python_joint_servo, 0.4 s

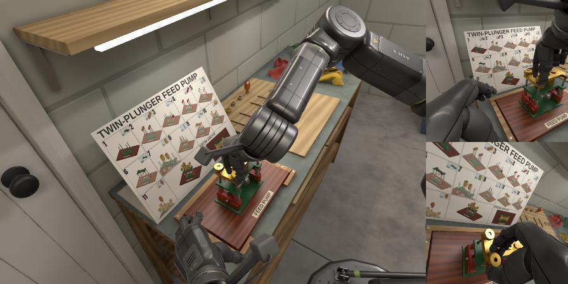R joints 127 3 -108 85 91 -102 129, 518 -18 167, 0 0 -100, 57 -82 0, 23, tips 15 27 124, 24 64 126, 6 66 125, -10 43 56, -22 42 51. L joints 81 60 -66 106 104 -46 20, 519 139 152, -13 -60 -79, -89 43 -18, 96, tips 15 12 123, 21 -106 124, 4 -106 125, -13 -107 122, -28 -104 102. Torso joints 194. Base. Camera 426 362 610, 26 -71 -65, -96 -28 -8
right.servo_j([2.208, 0.060, -1.886, 1.484, 1.596, -1.780, 2.256])
right.gripper.move(0.023)
right.move_thumb(0.015, 0.027, 0.124)
right.move_index(0.024, 0.064, 0.126)
right.move_middle(0.006, 0.066, 0.125)
right.move_ring(-0.010, 0.043, 0.056)
right.move_little(-0.022, 0.042, 0.051)
left.servo_j([1.422, 1.047, -1.145, 1.842, 1.820, -0.796, 0.356])
left.gripper.move(0.096)
left.move_thumb(0.015, 0.012, 0.123)
left.move_index(0.021, -0.106, 0.124)
left.move_middle(0.004, -0.106, 0.125)
left.move_ring(-0.013, -0.107, 0.122)
left.move_little(-0.028, -0.104, 0.102)
torso.move(0.194)
base.move(0.000, 0.000, 0.000)

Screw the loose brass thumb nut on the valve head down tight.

right.servo_j([2.191, 0.371, -1.812, 1.830, 1.328, -1.319, 1.508])
right.gripper.move(0.028)
right.move_thumb(0.015, 0.025, 0.124)
right.move_index(0.024, 0.069, 0.126)
right.move_middle(0.007, 0.068, 0.125)
right.move_ring(-0.010, 0.040, 0.062)
right.move_little(-0.021, 0.039, 0.057)
left.servo_j([1.425, 1.048, -1.144, 1.842, 1.821, -0.799, 0.357])
torso.move(0.193)
